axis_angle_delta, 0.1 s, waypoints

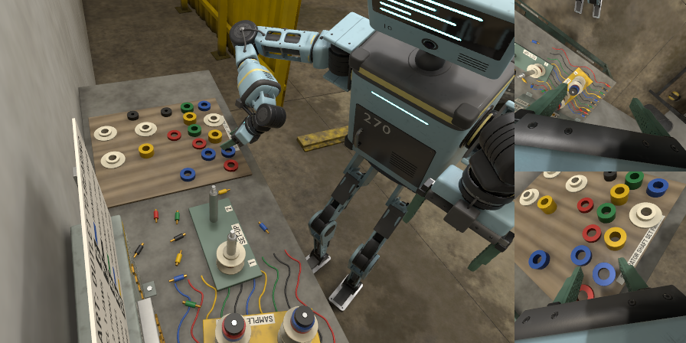R 360 -419 893, 26 -60 -76, -92 -38 -1, 63. L 506 268 1259, 0 0 -100, 0 100 0, 110. Base. Camera 985 259 1755, -51 -44 -74, -72 69 9

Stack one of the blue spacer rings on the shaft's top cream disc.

right position: -0.3 -0.3 -0.2; rotation: -0.43 0.39 -0.81 0.3
left position: 0.0 0.0 -0.1; rotation: 0.28 0.62 0.73 0.2
base: 0.0 0.0 0.0
